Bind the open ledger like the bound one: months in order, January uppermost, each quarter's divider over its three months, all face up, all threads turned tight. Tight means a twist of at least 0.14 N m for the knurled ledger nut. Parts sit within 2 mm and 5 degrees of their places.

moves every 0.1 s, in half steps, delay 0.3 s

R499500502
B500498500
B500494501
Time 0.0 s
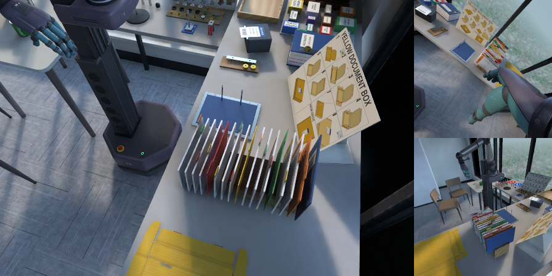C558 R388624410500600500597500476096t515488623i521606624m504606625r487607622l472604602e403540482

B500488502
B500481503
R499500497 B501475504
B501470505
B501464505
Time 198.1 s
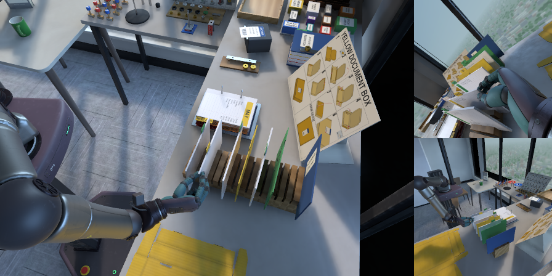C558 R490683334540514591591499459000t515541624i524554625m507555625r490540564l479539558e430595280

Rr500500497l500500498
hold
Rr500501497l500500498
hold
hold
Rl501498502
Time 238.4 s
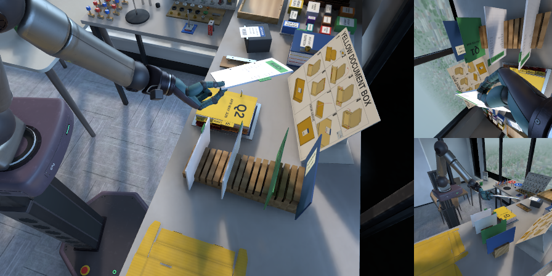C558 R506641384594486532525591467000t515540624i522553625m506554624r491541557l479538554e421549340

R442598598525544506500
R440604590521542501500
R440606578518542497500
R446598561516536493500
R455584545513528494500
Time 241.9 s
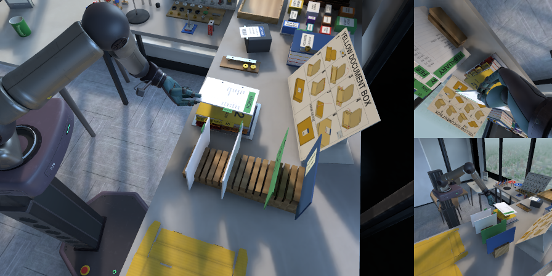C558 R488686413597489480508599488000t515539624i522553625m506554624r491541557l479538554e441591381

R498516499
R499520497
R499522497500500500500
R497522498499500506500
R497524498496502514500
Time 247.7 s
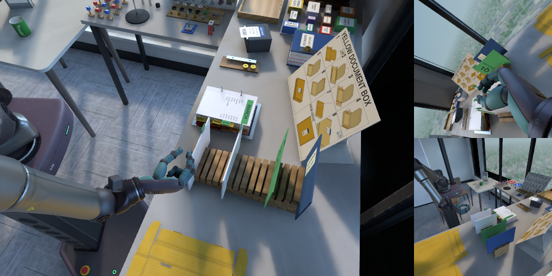C558 R481655337542503591588523459010t515534624i523559625m506560625r490540566l479539559e414569283

R494590513491500495500
R501566522
R500536519498500499500
R500516512
hold
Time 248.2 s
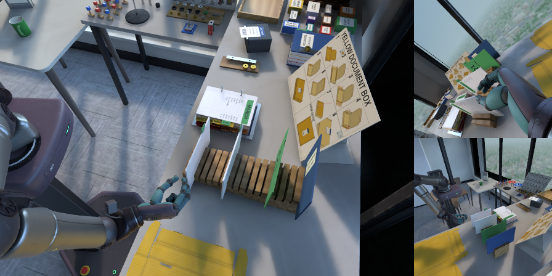C558 R476680328540513590591500459010t515534624i523559625m506560625r490540566l479539559e420592273

R499500502
hold
hold
hold
hold
R498500503
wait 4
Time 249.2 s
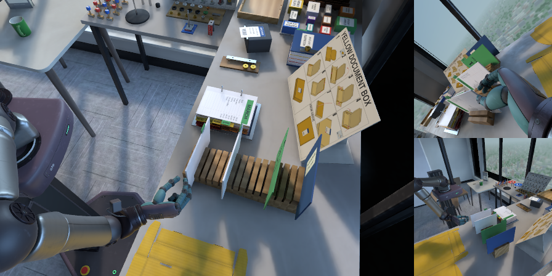C558 R477685330540514590591500459010t515534624i523559625m506560625r490540566l479539559e422597272

R502498508
R507498519
R510500530
R511500532
R509500531
R508498526
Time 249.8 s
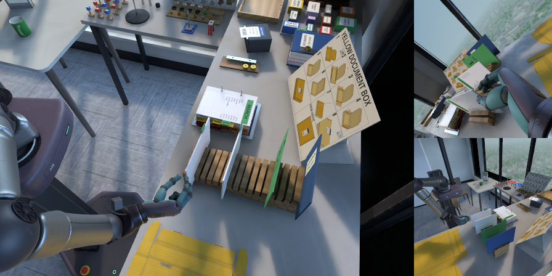C558 R477685332541514590591500459010t515534624i523559625m506560625r490540566l479539559e423597273

R503498518
hold
hold
hold
hold
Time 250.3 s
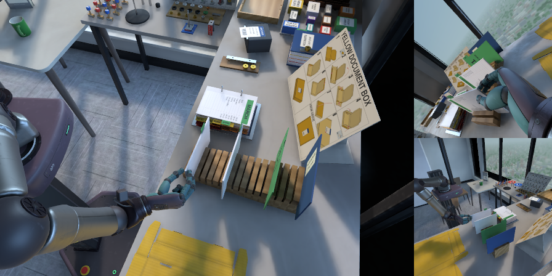C558 R479685337540514590591500459010t515534624i523559625m506560625r490540566l479539559e426598274

R499500502t500504500i500496500m500495500
hold
Ri500495500m500495500
R499498502t500504500i500495500m500499500
Rt500499500
Rt501514495i499494497m500493496r500500499l500500499
Rt503528486i497488493m499486492r500500497l500500497
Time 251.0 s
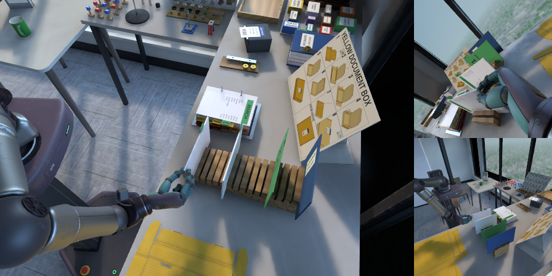C558 R479685337540514590591500459003t515537624i523555625m506556626r490540566l479539559e426599274

Rt505538478i496483490m498482489l501500497
Rt505536480r500500497
Ri497482491r500500497l501501498
Rt506534481l500500498
Rr500500497l500500498
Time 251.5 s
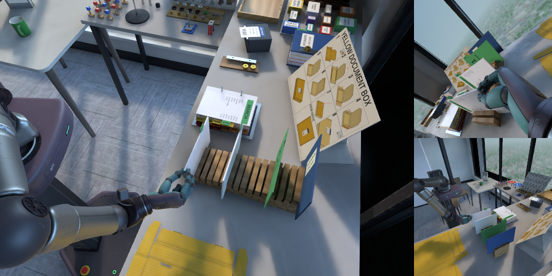C558 R480685337540514590591500459000t515540623i522554625m507554625r490540563l479539557e426599274

Rl500500498
Ri496483492r500501497l500501498
hold
Rl502498501
Rt504535480i491483491m497483490
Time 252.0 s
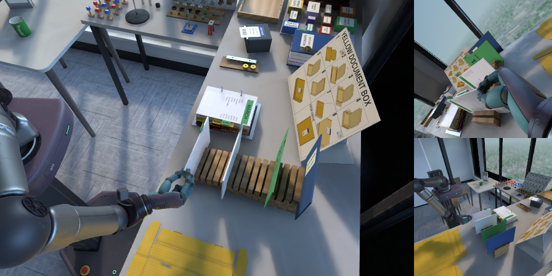C558 R480685337541514590591500459000t516540623i523553624m507554624r491540559l479540554e426599274

Ri491483491
hold
hold
Ri496482491
hold
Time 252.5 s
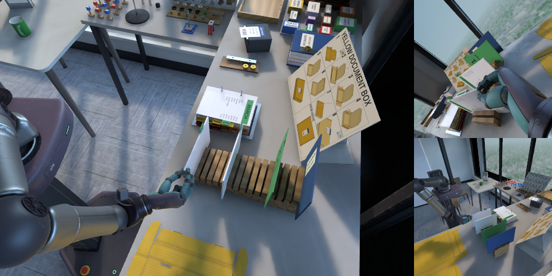C558 R480685337541514590591500459000t515540623i524553625m507554624r491541558l480538554e426598274

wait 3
R496494495
R493486489
R492466483
R490446482
R492420486
R494398491
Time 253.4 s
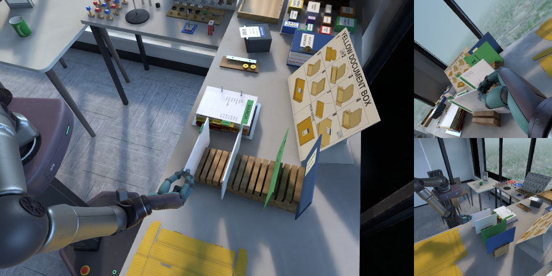C558 R479684336540514590591500459000t515540623i523553625m507554625r491541558l480538554e425598274

R498378496
R497366501
R499362502503498499500
R501364503506500501500
R507374504512502507500
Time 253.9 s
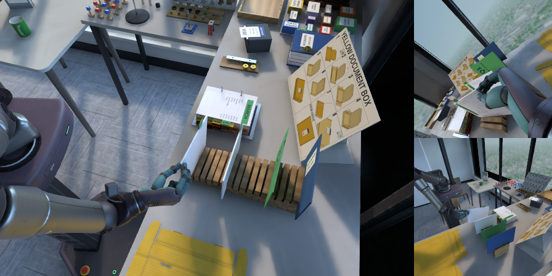C558 R478666334541514590591500459000t515540623i523554625m507554624r491541558l480538554e419581278

R514386508518506513500
R520406513525508520500
R523424519532512524500
R525442527535514527500
R526456535536516529500
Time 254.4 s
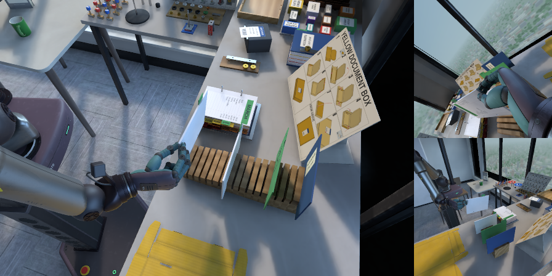C558 R480640334541511590590507458000t515540623i523554625m507554624r491541558l480538554e405556292

R526466545536516529500
R524474552536518529500
R521482560535518531500
R519490564535520531500
R517498567535520531500
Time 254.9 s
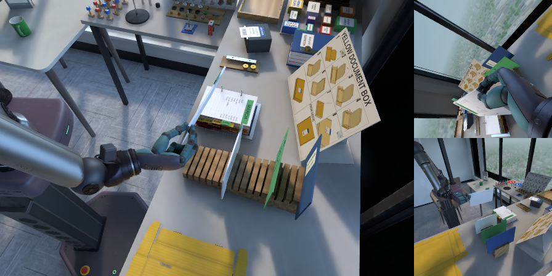C558 R486630341549498587582534454000t515540623i523554625m507554624r491541558l480538554e398546303

R514504572533522530500
R512510576532522532500
R512516580530524531500
R510520579530526531500
R508524582531528529500
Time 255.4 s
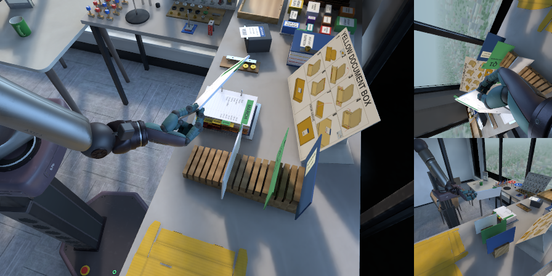C558 R491628352561491579567558455000t515540623i523554625m507554624r491541558l480538554e398542312

R507530584530530528500
R506536586530530528500
R503540586528532527500
R502544588526534526500
R498550591525536525500
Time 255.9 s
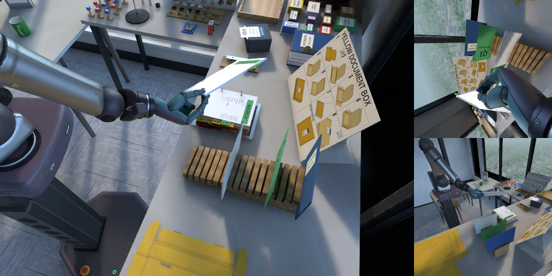C558 R494633370577490562543581460000t515540623i523553625m507553624r491541558l480538554e404542322

R494556593524538522500
R493562592523540519500
R488568591523542516500
R485576589522544514500e580572594
R480580586521544508500
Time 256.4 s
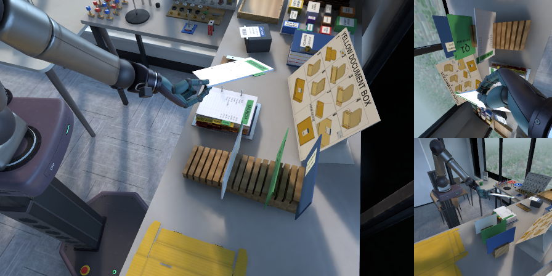C558 R496642386590494543522592468000t515539623i523553625m507553624r491541558l480538554e417547334

R476586581520544503500
R471590576518546497500
R466594566519546493500
R463594557516542489500
R464584543513536487500
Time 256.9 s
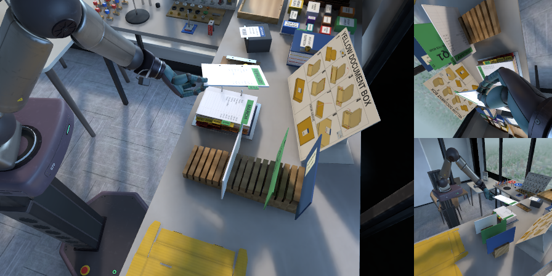C558 R494659404599497511505598479000t515539623i523553624m507554624r491541558l480538554e433561353

R468568529510530487500
R478542517506520490500
R487522506
hold
R497500498501500498500
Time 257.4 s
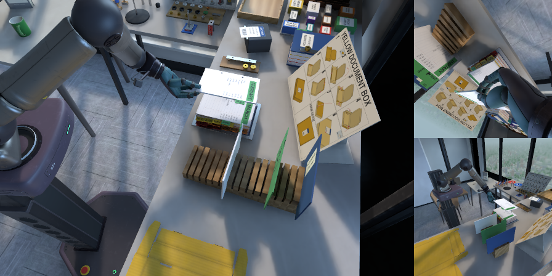C558 R488676414598491484507599487000t514539623i523553624m507554624r491541558l480538554e441583374

hold
hold
hold
hold
R499496494
